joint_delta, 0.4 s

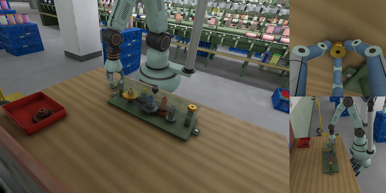R joints 13 8 136 5 26 -102, 292 -74 19, 0 0 -100, 9 100 0, 27, tips 0 -21 147, 19 11 147, -19 11 147. Torso joints 227. Base. Camera 841 449 446, -72 -42 -55, -54 84 8

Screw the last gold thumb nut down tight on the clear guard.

R500491499498510501484t500512495i486492492m517490491 B500500500
